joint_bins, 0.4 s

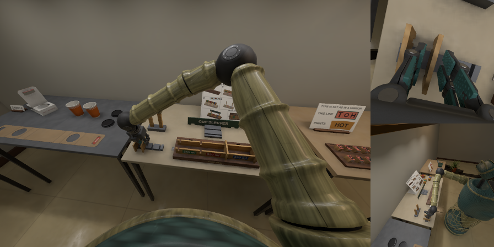R joints 114 -9 62 98 92 61 -72, 612 308 863, 32 0 -95, -3 -100 0, 32. Torso joints 586. Base. Camera 134 8 1443, 75 7 -66, 9 -100 0

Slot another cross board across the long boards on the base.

128 128 128 128 128 128 128 1 128 128 128 128
